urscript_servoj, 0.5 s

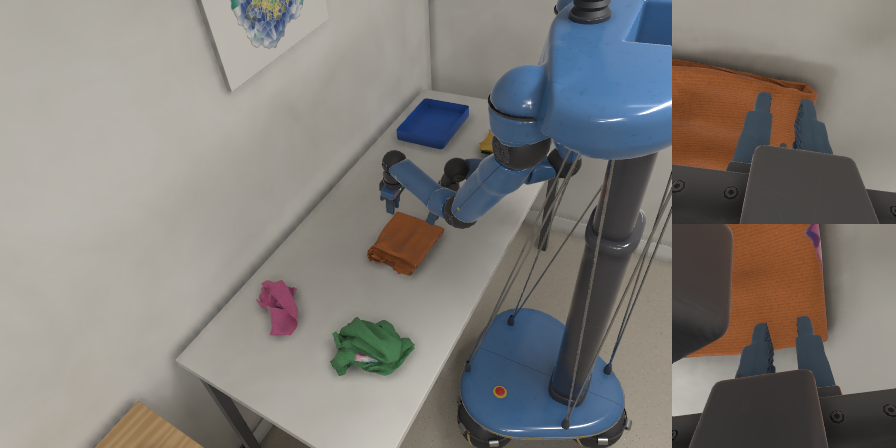R joints -33 -8 109 -6 -81 35, 410 -24 887, 34 10 -94, -1 -99 -11, 23. L joints -26 23 71 0 -84 26, 561 -21 886, 16 -7 -98, -1 -100 7, 23. Torso joints 772. Base. Camera -163 1108 2086, 49 -55 -68, -83 -54 -16
servoj([-0.5841, -0.1397, 1.9030, -0.1059, -1.4196, 0.6136]) # right
rq_move(193) # right
servoj([-0.4615, 0.4090, 1.2391, -0.0062, -1.4735, 0.4581]) # left
rq_move(193) # left
set_torso([0.772])
set_base([0.000, 0.000, 0.0000])

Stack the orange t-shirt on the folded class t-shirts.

servoj([-0.5107, -0.1798, 1.8290, -0.0459, -1.3063, 0.5526]) # right
rq_move(128) # right
servoj([-0.5714, 0.6102, 0.7830, -0.1436, -1.4144, 0.5797]) # left
rq_move(128) # left
set_base([0.000, 0.000, -0.0001])
